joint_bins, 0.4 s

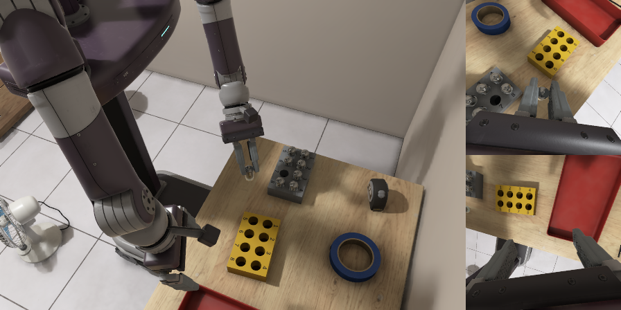R joints 34 31 32 84 27 34 100, 445 -379 1037, 17 19 -97, 41 -90 -11, 94. L joints -30 32 71 64 150 31 9, 433 -92 930, 41 -53 -74, -79 -61 0, 21. Torso joints 863. Camera 673 -585 1697, -30 53 -79, 91 41 -7

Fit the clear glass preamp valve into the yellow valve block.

128 127 128 129 128 128 128 255 105 170 87 87 136 89 151 34 128
